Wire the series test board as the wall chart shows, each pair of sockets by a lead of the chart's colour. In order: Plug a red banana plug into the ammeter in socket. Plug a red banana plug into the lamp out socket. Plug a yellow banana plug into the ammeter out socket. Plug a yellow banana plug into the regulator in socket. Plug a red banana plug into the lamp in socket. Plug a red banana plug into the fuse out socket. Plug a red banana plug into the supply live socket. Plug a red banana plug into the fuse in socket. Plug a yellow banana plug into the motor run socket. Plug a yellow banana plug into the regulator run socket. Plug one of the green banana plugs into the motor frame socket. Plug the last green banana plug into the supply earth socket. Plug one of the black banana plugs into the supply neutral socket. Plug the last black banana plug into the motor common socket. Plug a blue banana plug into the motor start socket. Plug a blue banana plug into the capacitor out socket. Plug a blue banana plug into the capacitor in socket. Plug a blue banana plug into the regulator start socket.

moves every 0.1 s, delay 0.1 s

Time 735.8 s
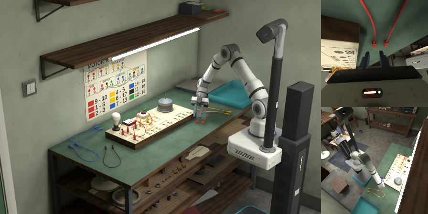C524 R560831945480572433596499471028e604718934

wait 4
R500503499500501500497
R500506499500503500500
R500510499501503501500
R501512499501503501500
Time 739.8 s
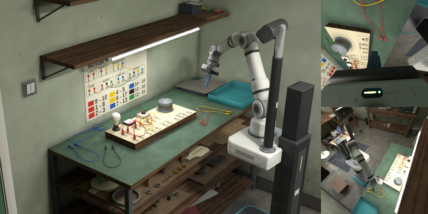C524 R574786969473591467588509454000e626692913

R498509492497495500500
R495519485493491499500
R492528478490487499500
R490538469486483499500
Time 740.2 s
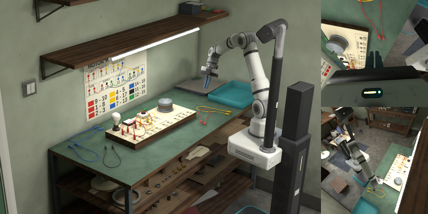C524 R573788967475590464590508458005e624693915

R489544465484480500500
R490548467484481500500
R491548472486484500500
R494547479489488501500
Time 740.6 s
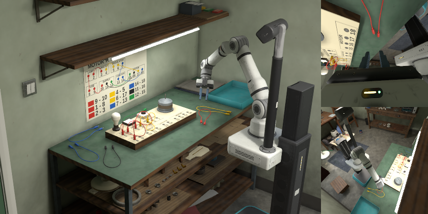C524 R569807953490579440599500484028e613704925

R496544486493492501500
R499537493
R500529497499499500500
R500519499
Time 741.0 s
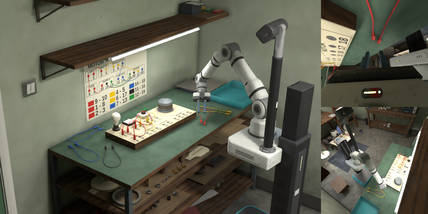C524 R567825946498572430600499496028e605716933

R500512500
R500506500
hold
hold
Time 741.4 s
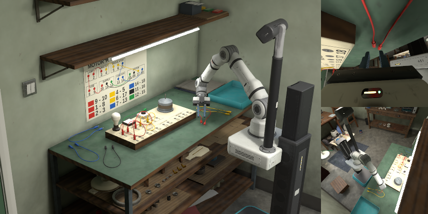C524 R567831946498571430600500497028e603720935

hold
hold
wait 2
R499502499
R498506499501500500500
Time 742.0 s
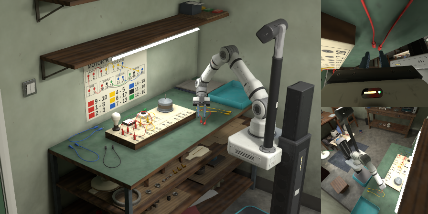C524 R567831946498571430600500496028e603720935

R497510499
R498512498
R499512499
R499512499
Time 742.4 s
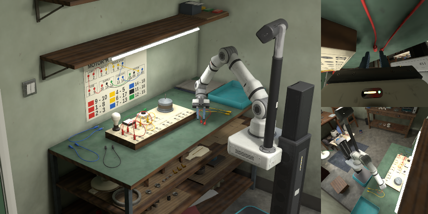C524 R566835945498572431600499497028e602722936

R499509500501501501500
R500506500
R501502500500500500500
R501501500500500500487
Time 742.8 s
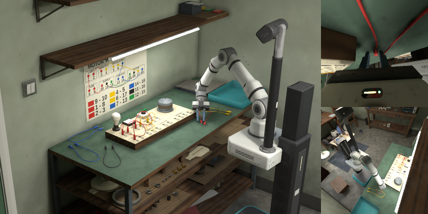C524 R566839945497572431600500496028e601724937

R502500500500500500500
R504499500
hold
R501500500
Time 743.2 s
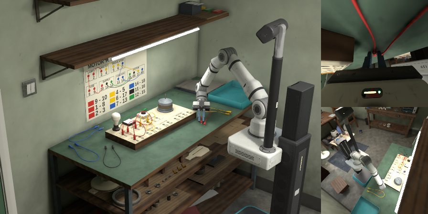C524 R567839945497572431600500496016e601724937

R500500500500500500485
hold
hold
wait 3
R500495499
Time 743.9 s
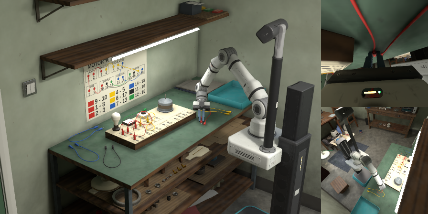C524 R567839945497572431600500496012e601724937

R500489499
R501479500
R502471502501500500500
R504460507503501499500
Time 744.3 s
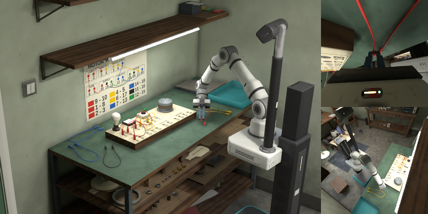C524 R567833945497572431600500496012e602721936

R507451513505502499500
R511445521509504499500
R514443527512506498500
R517442533515507498500
